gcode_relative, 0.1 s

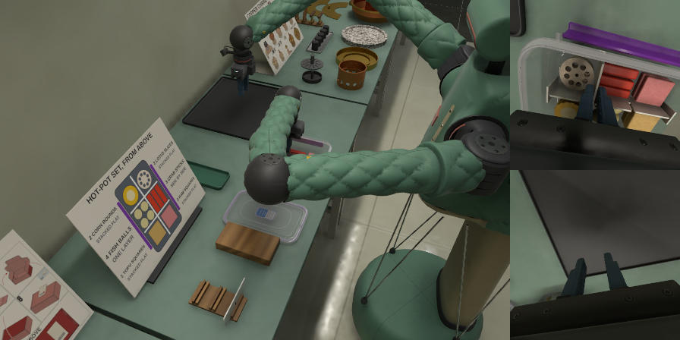R 832 -205 962, 0 0 -100, -13 -99 0, 30. L 621 -10 868, 0 0 -100, -99 13 0, 8. Base. Camera 408 1195 1863, 19 -72 -67, -97 -26 0

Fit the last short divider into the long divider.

T1 G91 G1 X0.4 Y0.0 Z-0.3
T2 G91 G1 X0.5 Y0.6 Z12.6 A0.0 B0.0 C0.0 S9.0
